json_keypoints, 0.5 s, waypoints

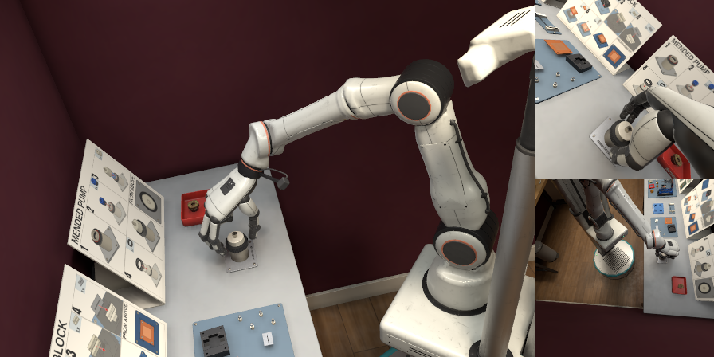R 591 167 64, 1 -1 -100, 52 85 0, 67, tips 22 22 177, 33 110 178, 9 110 178, -14 57 94, -30 55 85. Base. Camera -155 887 1069, 50 -60 -62, -82 -55 -14
{"arm": {"points": [589.6, 168.1, 184.0, 567.9, 130.5, 64.1, 613.4, 204.4, 64.0], "thumb": [21.6, 22.3, 176.8], "index": [33.4, 110.3, 177.9], "middle": [8.7, 110.5, 177.7], "ring": [-14.2, 56.7, 94.1], "little": [-30.1, 55.5, 84.8]}, "base": [0.0, 0.0, 0.000]}

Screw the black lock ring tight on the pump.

{"arm": {"points": [590.9, 166.1, 182.4, 605.9, 125.2, 62.5, 576.6, 206.7, 62.3], "thumb": [21.8, 21.8, 176.8], "index": [33.3, 110.5, 178.0], "middle": [8.7, 111.2, 178.1], "ring": [-14.3, 57.3, 93.8], "little": [-29.7, 55.7, 84.1]}}
